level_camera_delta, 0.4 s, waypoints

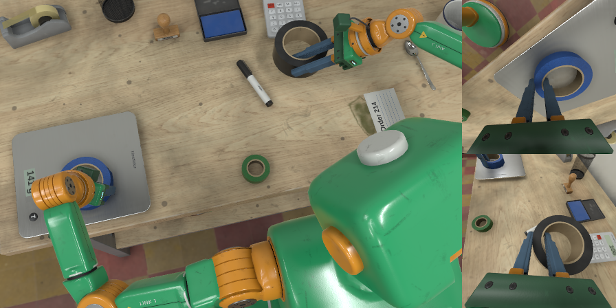R 148 804 464, -71 70 4, 6 0 100, 23. L -259 886 214, 6 97 25, -96 -1 27, 16. Camera 924, 1 95 31, 100 -1 0

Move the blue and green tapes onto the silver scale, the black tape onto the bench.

R501499500500500501477 L500501500500499500525
